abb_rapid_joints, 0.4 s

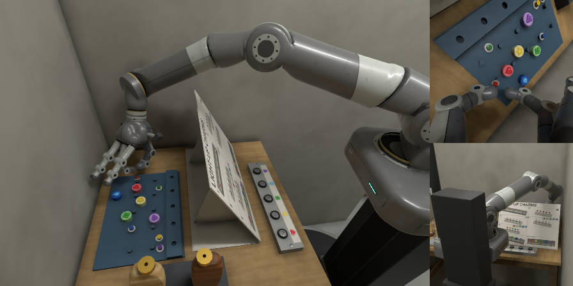R joints 20 72 13 48 -8 76 -103, 795 -72 873, 6 41 -91, 48 79 38, 12, tips 0 -19 158, 30 125 157, 0 16 160, -30 124 158. Torso joints 807. Base. Camera 522 451 1451, 2 -77 -64, -100 -5 4
MoveAbsJ [19.7,71.6,12.9,47.9,-8.2,76.1,-103.5], vmax, fine, tool0;
g_MoveTo 12.3;
Set_thumb [0.0,-19.4,158.0];
Set_index [30.3,125.0,156.6];
Set_middle [0.0,16.2,159.7];
Set_ring [-30.3,123.5,158.1];
Set_torso [807.4];
Set_base [0.0,0.0,0.0];

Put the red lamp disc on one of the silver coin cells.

MoveAbsJ [19.7,72.1,12.9,47.8,-8.1,75.5,-103.4], vmax, fine, tool0;
g_MoveTo 12.2;
Set_thumb [0.0,-18.6,157.9];
Set_middle [0.0,16.5,159.7];
Set_ring [-30.3,126.3,156.0];
